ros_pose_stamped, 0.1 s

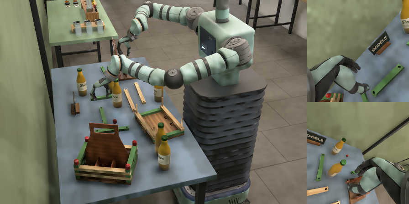R 469 -255 242, 0 0 -100, 69 -72 0, 33, tips 13 16 104, 18 62 105, 3 62 105. L 647 -1 146, 0 0 -100, -100 4 0, 44, tips 13 -11 104, 18 -68 106, 3 -68 105. Base. Camera 802 1418 1019, -24 -81 -54, -96 29 -1
right_pose: {position: {x: 0.4688, y: -0.2550, z: 0.2423}, orientation: {x: -0.928, y: -0.373, z: 0.000, w: 0.000}}
right_gripper: {position: 0.0335}
right_thumb: {thumb_x: 0.0130, thumb_y: 0.0163, thumb_z: 0.1042}
right_index: {index_x: 0.0178, index_y: 0.0624, index_z: 0.1053}
right_middle: {middle_x: 0.0032, middle_y: 0.0625, middle_z: 0.1048}
left_pose: {position: {x: 0.6467, y: -0.0010, z: 0.1464}, orientation: {x: -0.694, y: 0.720, z: 0.001, w: 0.001}}
left_gripper: {position: 0.0440}
left_thumb: {thumb_x: 0.0128, thumb_y: -0.0110, thumb_z: 0.1043}
left_index: {index_x: 0.0176, index_y: -0.0675, index_z: 0.1057}
left_middle: {middle_x: 0.0033, middle_y: -0.0678, middle_z: 0.1054}
base: {forward: 0.0000, left: 0.0000, turn_left: 0.000}

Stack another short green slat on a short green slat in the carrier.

right_pose: {position: {x: 0.4685, y: -0.2550, z: 0.2424}, orientation: {x: -0.928, y: -0.373, z: 0.000, w: 0.000}}
right_gripper: {position: 0.0339}
right_thumb: {thumb_x: 0.0131, thumb_y: 0.0164, thumb_z: 0.1042}
right_middle: {middle_x: 0.0033, middle_y: 0.0621, middle_z: 0.1048}
left_pose: {position: {x: 0.6463, y: -0.0015, z: 0.1035}, orientation: {x: -0.693, y: 0.721, z: 0.000, w: 0.002}}
left_gripper: {position: 0.0444}
left_thumb: {thumb_x: 0.0129, thumb_y: -0.0108, thumb_z: 0.1043}
left_index: {index_x: 0.0176, index_y: -0.0677, index_z: 0.1057}
